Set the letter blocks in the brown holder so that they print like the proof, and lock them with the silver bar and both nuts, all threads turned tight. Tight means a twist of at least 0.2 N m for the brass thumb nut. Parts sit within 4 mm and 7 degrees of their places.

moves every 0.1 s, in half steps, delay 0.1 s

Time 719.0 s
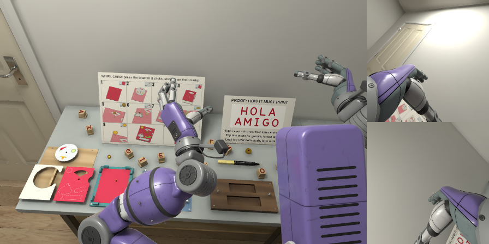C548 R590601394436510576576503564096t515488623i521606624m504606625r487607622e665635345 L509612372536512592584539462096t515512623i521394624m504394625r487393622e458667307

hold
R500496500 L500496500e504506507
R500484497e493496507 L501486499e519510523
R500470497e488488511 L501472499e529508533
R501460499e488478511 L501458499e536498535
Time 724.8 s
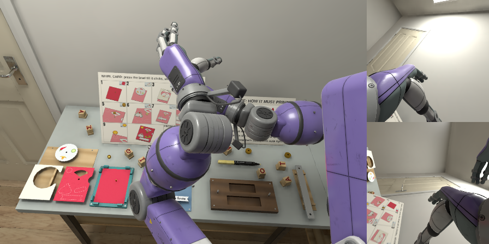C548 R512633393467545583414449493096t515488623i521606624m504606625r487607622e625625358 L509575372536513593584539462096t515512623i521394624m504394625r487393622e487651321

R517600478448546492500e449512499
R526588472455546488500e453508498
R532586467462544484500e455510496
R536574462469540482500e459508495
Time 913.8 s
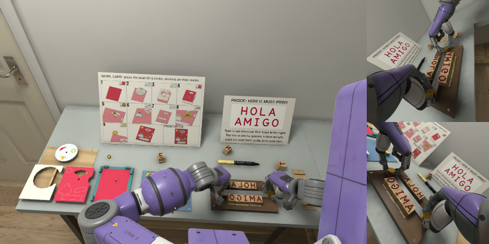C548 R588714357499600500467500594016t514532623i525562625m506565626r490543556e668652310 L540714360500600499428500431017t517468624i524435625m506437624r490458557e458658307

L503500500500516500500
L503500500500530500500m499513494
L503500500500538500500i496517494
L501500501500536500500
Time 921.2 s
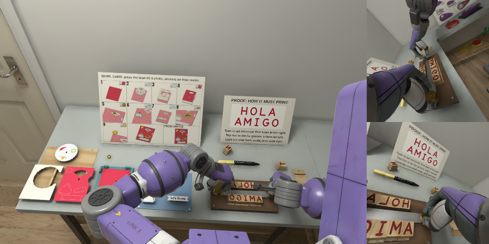C548 R588713358499600501546500589009t517537622i524559624m506563625r490543556e651665318 L541711360499600500402499482034t515478625i523429626m506429625r490460566e460653313

hold
R499508496497506500500
hold
hold
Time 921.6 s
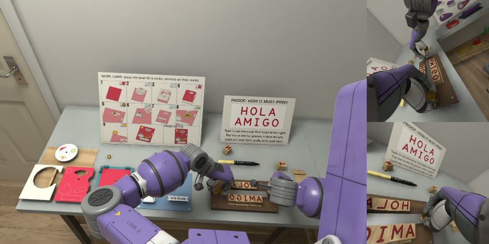C548 R588713358500600501553499585009t514537622i524558624m506563625r490543556e648667318 L540711360499600500402499482034t515478625i523429626m506429625r490460566e460653313

R500508494500494500500t504524489
R503508494500488500500t503516494i498494497m500490495r500499502
R503508494497484500500t501499500i500504500m500500498r500499505e517490497
R501508496497484500500t500487502i501511501m500507500r500497507e516488499
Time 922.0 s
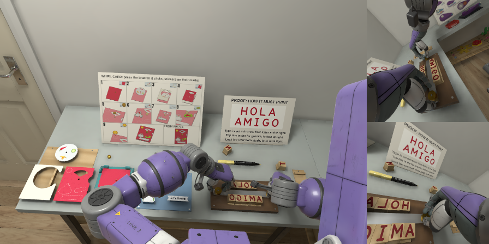C548 R588713358500600501551499586009t515537622i524559624m506563625r490543556e649666318 L541711360500600500402499482034t515478625i523429626m506429625r490460566e460653313

R501508496497488500500t500484503i500512502m500508501r500498507
R500508497499490499500t499482503i500511502m501507502r500499505
R499508496t498480503i500504500r500500503
R499506496t498479503i500499500m501500500
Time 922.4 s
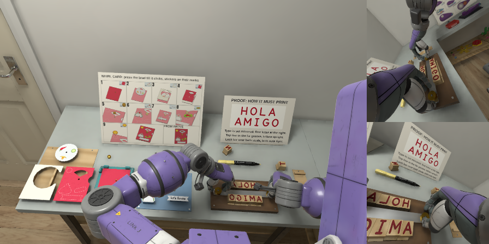C548 R589713358500600501543499590022t517534622i524571626m506571625r490540565e651664318 L541711360499600500402499482034t515478625i523429626m506429625r490460566e460653313

R499498499501498501500t499492501i500498500m500499500
R500490500t500503500
R500486500t500507500
R500482500
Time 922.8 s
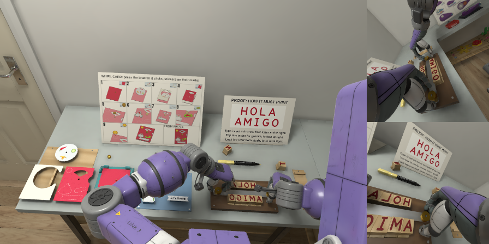C548 R588713357500600501542500591039t515517625i524571626m507571626r490540566e652664317 L541711360499600500402499482034t515478625i523429626m506429625r490460566e460653313

hold
R500496500
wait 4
R499500499
hold
hold
hold
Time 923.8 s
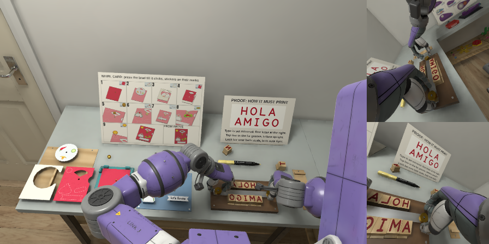C548 R588711357500600501542500591033t515522625i524571626m507571626r490540566e652663318 L541711360499600500402499482034t515478625i523429626m506429625r490460566e460653313

R500502500500486500500 L500500500500486500500
R500502500499472499500 L500500500500470500500
R501500501500456500500 L501500499500452500500
R501500501499446501500e548466484 L501500499500440500500
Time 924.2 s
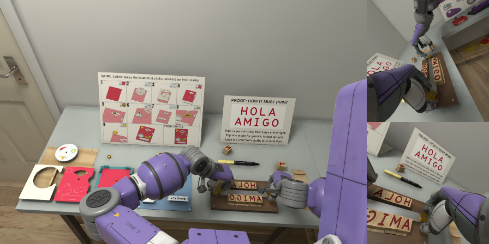C548 R588711357500600500529500596033t515522625i524571626m507571626r490540566e654662317 L541711360499600499405499469034t515478625i523429626m506429625r490460566e459653312

R501502501499432501500 L501502499500428500500
R501502501500424500500 L501502499500420500500
R501500501500420500500 L503500500501414499500
R500500500499424501500e541454480 L501498501503416500500
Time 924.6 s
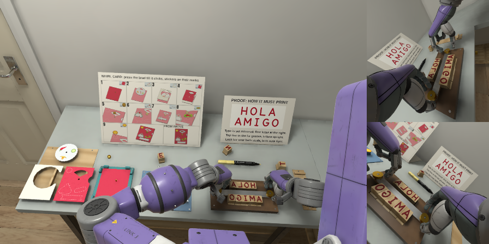C548 R588711358500600500487500599033t515522625i524571626m507571626r490540566e665655313 L541711360499600499428499431034t515478625i523429626m506429625r490460566e458656308

R501500501499434501500 L501500501503426500500
R503500503500446503500 L501500501500440500500
R501500501501462501500 L500502500500456500500
R500500500500474500500 L500502500500472500500
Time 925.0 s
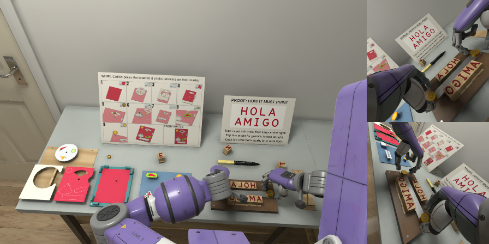C548 R589711358500600500440500580033t515522625i524571626m507571626r490540566e671647310 L541711360501600500477500403034t515478625i523429626m506429625r490460566e464665308

L500502500500486500500e510506507
L500500500
R500500500
hold
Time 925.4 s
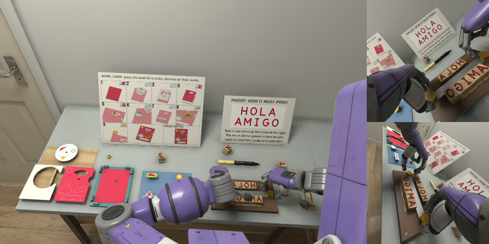C548 R589711358500600499433501575033t515522625i524571626m507571626r490540566e672646310 L541711360501600500486500401034t515478625i523429626m506429625r490460566e466667309

hold
hold
R500504500500510500500 L500506500500490503500
R500506500500520500500 L500510500500482503500t500497500i500503500m500503500
R500506500500528500500 L501516499499484501500t500495500i500505500m500505500
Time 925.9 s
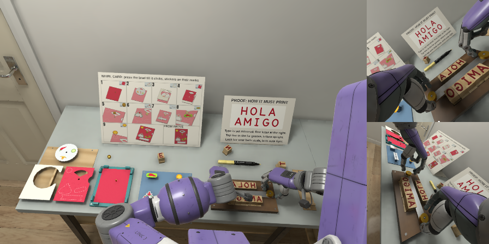C548 R589711358500600500435501576033t515522625i524571626m507571626r490540566e672646310 L541711360500600500488500401034t515478625i523429626m506429625r490460566e467668309

R500506500501530501500t500504500i500497500m500496500 L500516500500490500500t500495500i500506500
R500512500501522501500t500506500i500494500m500494500e493512501 L499510499t500495500i500506500m500505500
R500514500500512500500t500506500m500494500 Lt500495500i500506500m500505500
R500510500500506500500t500506500i500494500m500494500 Lt500498500i500501500m500505500
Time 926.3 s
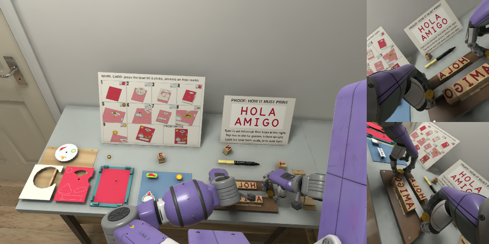C548 R589713358499600500450500586029t515524625i524569626m507569626r490540566e670650309 L541714360500600500497500400024t515473625i523434626m506434625r490460566e469671309

Rt500506500i500494500m500497500 Lt500493498i499505499m500503499
Rt501506498i499497499m499496498 Lt501480493i498511496m500508496r500499498
Rt502520493i498492497m499490495r500501498 Lt502474490i498514495m500511494r500500497
Rt504531486i497485494m499484492r500500497 Lt502476491r500500497
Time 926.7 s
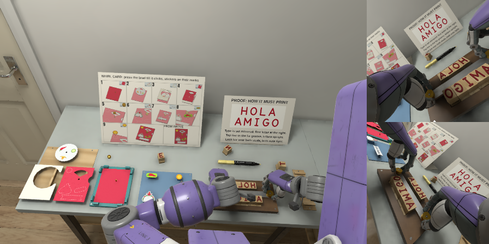C548 R589714358499600500453500588020t515529625i524564626m506565626r490540566e670650310 L541714360500600500497500400019t515470624i524436626m506436625r490460565e469670309

Rt504534485i498483494m499482492r500500497 L500500500t503476491i498515495m500512495r500500497
R501500501500502500500t503529488i498485495m499484493r500500497 L500500500500502500500r500500497
R501500501500516500500t501522492i498489496m500487495r500500497 L500500500500514500500r500500497
R500500500500530500500r500500497 L500500500500528500500
